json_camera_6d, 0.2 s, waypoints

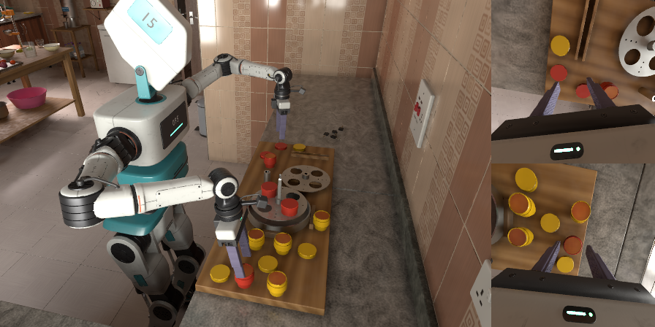R -6 269 964, 18 86 48, -22 51 -83, 66. L 156 -139 1594, 1 86 51, 11 51 -86, 68. Base. Camera 832, -1 -86 -51
{"right": {"position": [-0.006, 0.269, 0.964], "rotation": [0.958, -0.049, -0.284, -0.221, 0.509, -0.832], "gripper": 0.066}, "left": {"position": [0.156, -0.139, 1.594], "rotation": [0.994, -0.064, 0.084, 0.105, 0.507, -0.855], "gripper": 0.068}, "base": [0.000, 0.000, 0.000]}

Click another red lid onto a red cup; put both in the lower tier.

{"right": {"position": [-0.006, 0.269, 0.964], "rotation": [0.958, -0.049, -0.284, -0.221, 0.508, -0.833], "gripper": 0.066}, "left": {"position": [0.164, -0.145, 1.630], "rotation": [0.992, -0.074, 0.098, 0.123, 0.513, -0.849], "gripper": 0.068}, "base": [0.000, 0.000, 0.000]}
